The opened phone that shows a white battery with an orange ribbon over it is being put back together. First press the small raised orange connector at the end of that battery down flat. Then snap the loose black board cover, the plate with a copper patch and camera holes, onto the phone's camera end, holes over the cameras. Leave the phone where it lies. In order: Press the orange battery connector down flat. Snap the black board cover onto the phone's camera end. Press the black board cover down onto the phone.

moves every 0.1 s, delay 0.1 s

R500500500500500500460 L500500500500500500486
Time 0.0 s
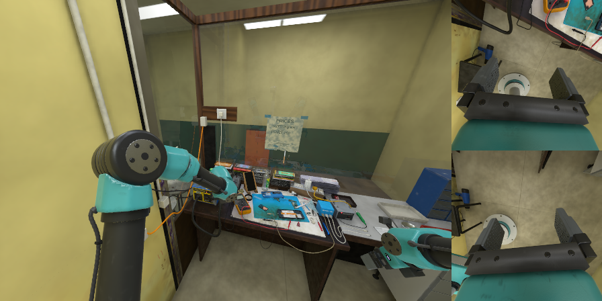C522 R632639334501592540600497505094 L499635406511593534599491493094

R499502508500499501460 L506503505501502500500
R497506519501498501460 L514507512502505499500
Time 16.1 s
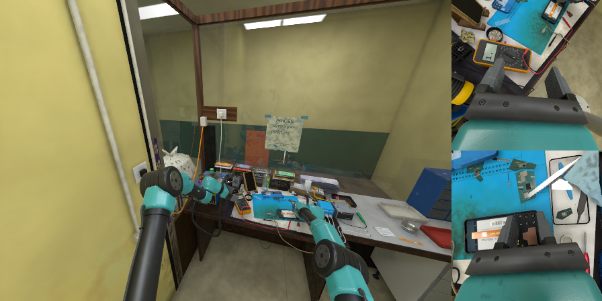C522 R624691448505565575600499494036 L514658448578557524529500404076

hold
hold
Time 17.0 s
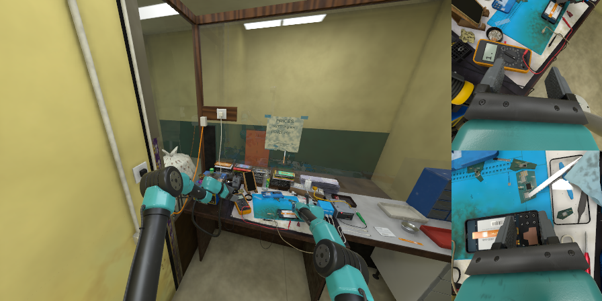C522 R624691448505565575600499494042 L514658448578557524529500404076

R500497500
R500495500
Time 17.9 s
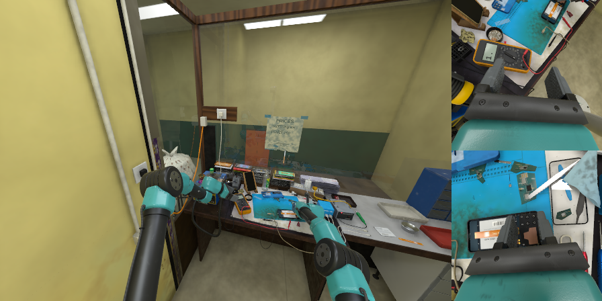C522 R624690448505566575600500494029 L514658448578557524529500404076

hold
hold
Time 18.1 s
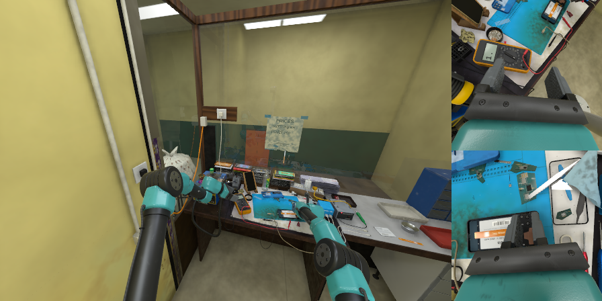C522 R624690448505566575600500494011 L514658448578557524529500404076

hold
hold
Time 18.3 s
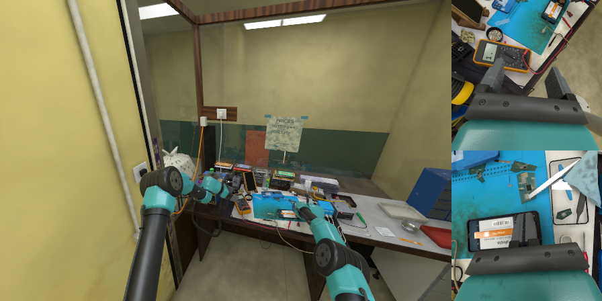C522 R624690448505566575600500494000 L514658448578557524529500404076

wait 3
R500501500
R500502500
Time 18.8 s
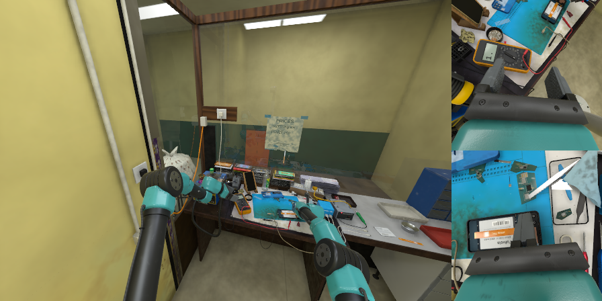C522 R624690448505566575600500494000 L514658448578557524529500404076

R500503500
R501504500
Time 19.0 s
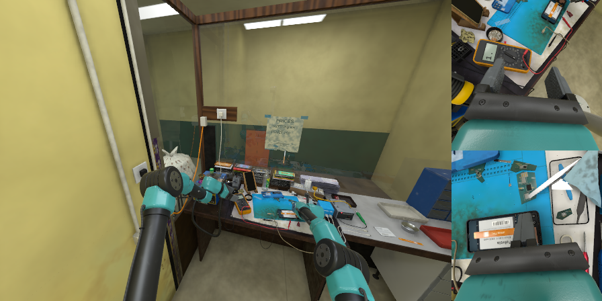C522 R624690448505566575600500494000 L514658448578557524529500404076

R501505500
R500506500
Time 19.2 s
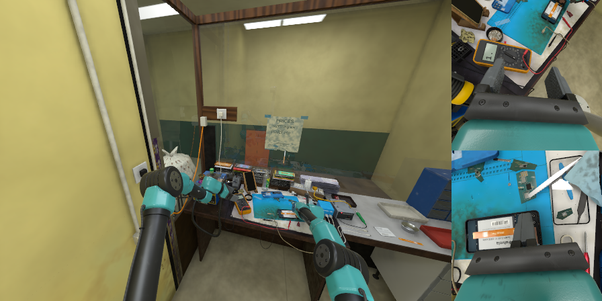C522 R624691448505565576600499494000 L514658448578557524529500404076

R499508499
R499509499
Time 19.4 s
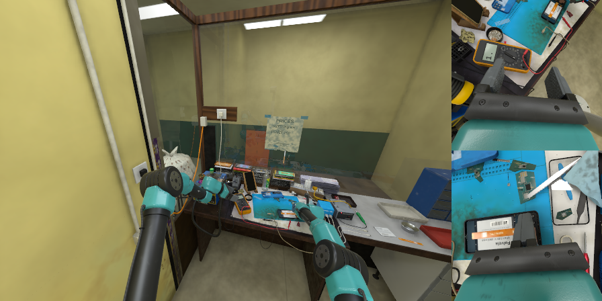C522 R624691448505565576600499494000 L514658448578557524529500404076

hold
R499504499
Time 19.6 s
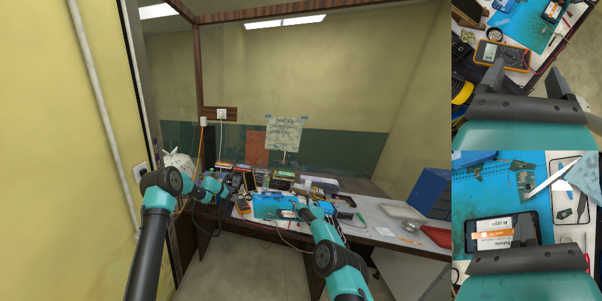C522 R624691448505565576600499494000 L514658448578557524529500404076

R499500499
R499494500
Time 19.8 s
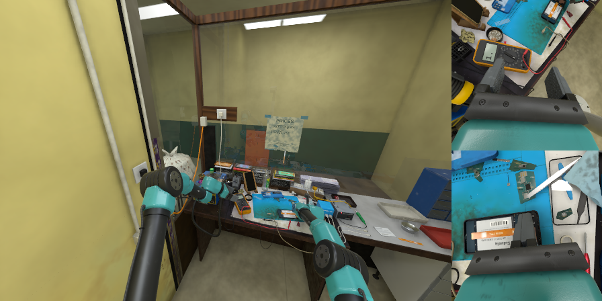C522 R624691448505565576600499494000 L514658448578557524529500404076

R500488500
R500490500
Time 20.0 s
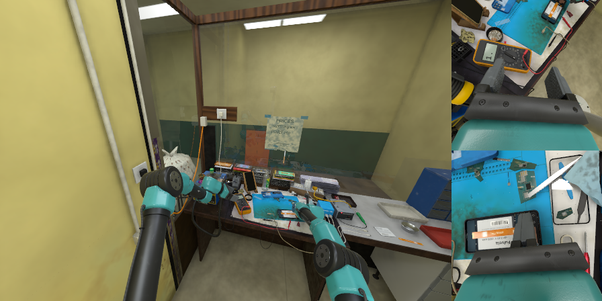C522 R624690448505565575600500494000 L514658448578557524529500404076

hold
hold
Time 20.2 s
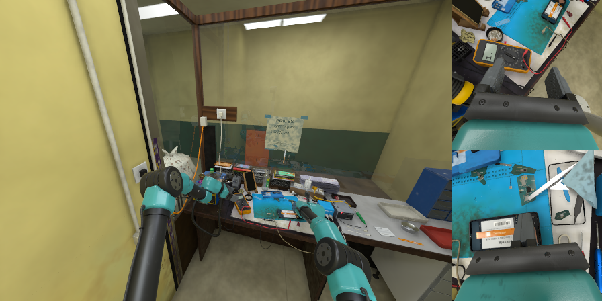C522 R624688448505566575600500494000 L514658448578557524529500404076

R500499500
R500498500500499500540
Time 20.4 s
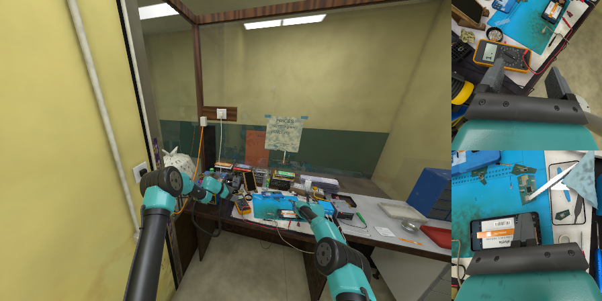C522 R624688448505566575600500494000 L514658448578557524529500404076

R499489498501497500540
R498477496502495500540
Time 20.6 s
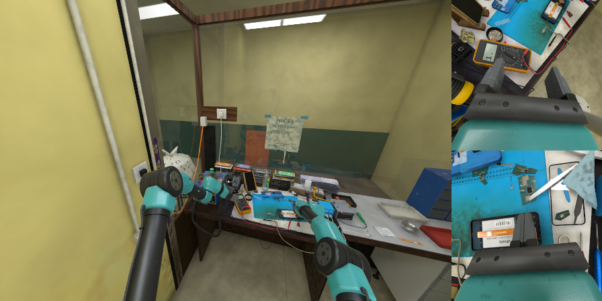C522 R623686448503565576600500496008 L514658448578557524529500404076

R497467490502492500540
R494466484502490500540
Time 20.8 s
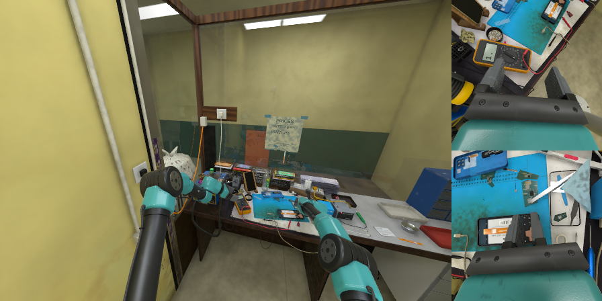C522 R623679446499564577600499502026 L514658448578557524529500404076

R494468482502491501540
R494475482501492501540
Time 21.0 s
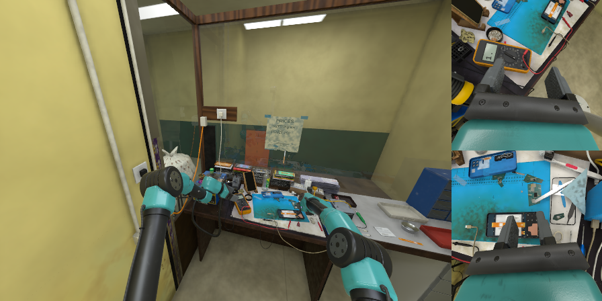C522 R621672442493562578600500509044 L514658448578557524529500404076

R495483485501494500540
R497489490500496500540
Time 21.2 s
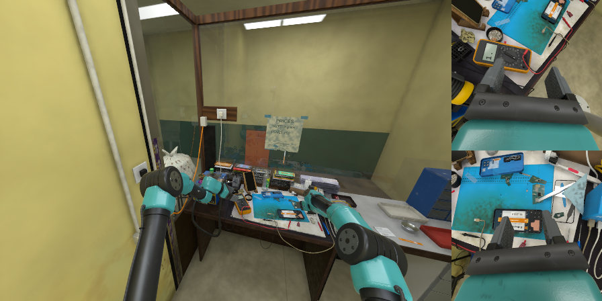C522 R621668439490562578599500513058 L514658448578557524529500404076

R498495495
hold
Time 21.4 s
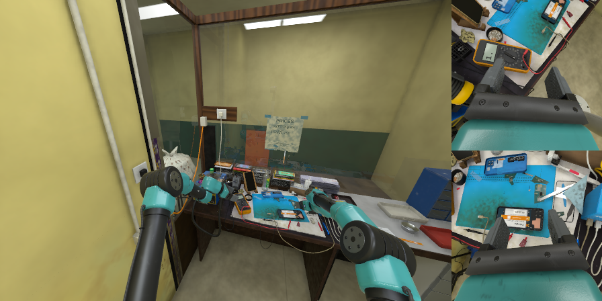C522 R620666437489562578599500515080 L514658448578557524529500404076

hold
hold
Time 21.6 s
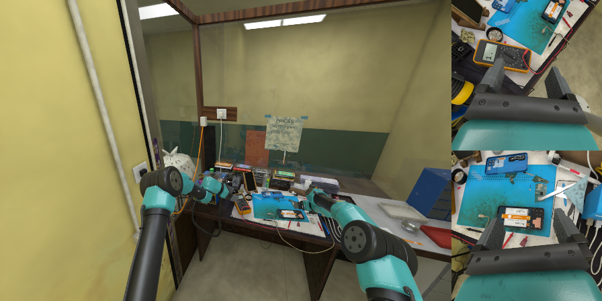C522 R620666437488562578599500515093 L514658448578557524529500404076

hold
hold
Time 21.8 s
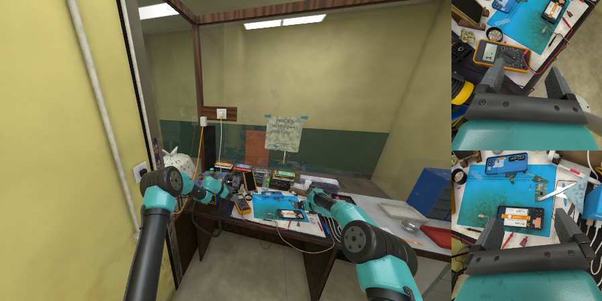C522 R620666437488562578599500515093 L514658448578557524529500404076

hold
hold
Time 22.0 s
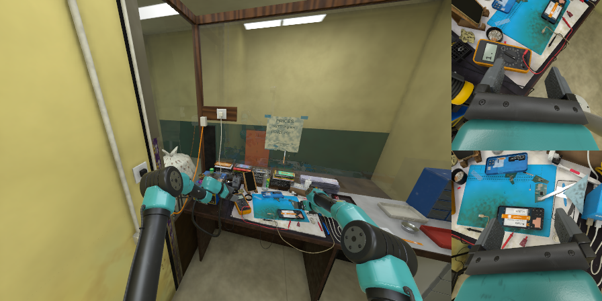C522 R620666437488562578599500515093 L514658448578557524529500404076

hold
hold
